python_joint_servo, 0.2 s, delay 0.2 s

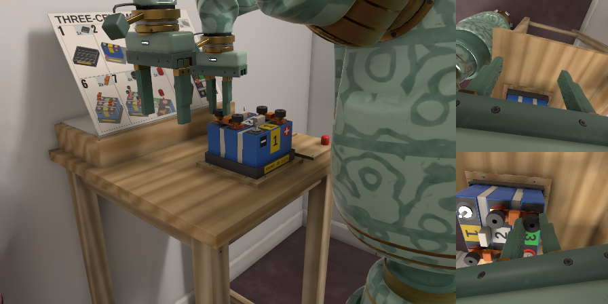R joints 103 4 -100 89 -113 96 127, 431 48 132, 0 0 -100, 95 31 0, 21. L joints 130 61 -121 133 130 -95 5, 354 255 184, -1 0 -100, 100 0 -1, 80. Torso joints 338. Base. Camera -107 615 336, 63 -69 -36, -74 -67 -2
right.servo_j([1.795, 0.065, -1.748, 1.559, -1.974, 1.679, 2.225])
right.gripper.move(0.021)
left.servo_j([2.272, 1.067, -2.104, 2.315, 2.272, -1.661, 0.080])
left.gripper.move(0.080)
torso.move(0.338)
base.move(0.000, 0.000, 0.000)

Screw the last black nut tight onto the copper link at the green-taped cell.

right.servo_j([1.821, 0.063, -1.779, 1.564, -1.935, 1.637, 1.841])
right.gripper.move(0.036)
